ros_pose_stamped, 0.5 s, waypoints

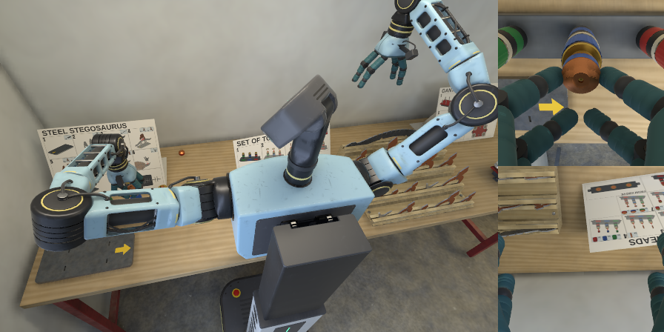R 328 -341 532, 0 0 -100, 0 100 0, 112, tips 19 -66 131, 19 66 131, -19 66 131, -19 -66 131. L 297 476 178, 0 0 -100, 1 -100 0, 24, tips 19 20 131, 19 -20 131, -19 -10 128, -19 10 128. Base. Camera -313 217 922, 66 -17 -74, -20 -98 5
right_pose: {position: {x: 0.3278, y: -0.3411, z: 0.5321}, orientation: {x: 0.000, y: -1.000, z: 0.000, w: 0.001}}
right_gripper: {position: 0.1117}
right_thumb: {thumb_x: 0.0186, thumb_y: -0.0659, thumb_z: 0.1311}
right_index: {index_x: 0.0186, index_y: 0.0657, index_z: 0.1312}
right_middle: {middle_x: -0.0186, middle_y: 0.0657, middle_z: 0.1312}
right_ring: {ring_x: -0.0186, ring_y: -0.0657, ring_z: 0.1312}
left_pose: {position: {x: 0.2975, y: 0.4762, z: 0.1780}, orientation: {x: -1.000, y: -0.005, z: -0.002, w: 0.001}}
left_gripper: {position: 0.0236}
left_thumb: {thumb_x: 0.0189, thumb_y: 0.0199, thumb_z: 0.1309}
left_index: {index_x: 0.0186, index_y: -0.0199, index_z: 0.1309}
left_middle: {middle_x: -0.0186, middle_y: -0.0100, middle_z: 0.1279}
left_ring: {ring_x: -0.0186, ring_y: 0.0101, ring_z: 0.1280}
base: {forward: 0.0000, left: 0.0000, turn_left: 0.000}

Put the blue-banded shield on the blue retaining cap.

right_pose: {position: {x: 0.3277, y: -0.3413, z: 0.5321}, orientation: {x: 0.000, y: -1.000, z: 0.000, w: 0.001}}
left_pose: {position: {x: 0.2973, y: 0.4751, z: 0.1649}, orientation: {x: -1.000, y: -0.005, z: -0.002, w: 0.001}}
left_gripper: {position: 0.0080}
left_thumb: {thumb_x: 0.0189, thumb_y: 0.0055, thumb_z: 0.1257}
left_index: {index_x: 0.0186, index_y: 0.0031, index_z: 0.1219}
left_middle: {middle_x: -0.0186, middle_y: 0.0011, middle_z: 0.1231}
left_ring: {ring_x: -0.0186, ring_y: -0.0011, ring_z: 0.1232}
base: {forward: 0.0001, left: 0.0000, turn_left: 0.000}
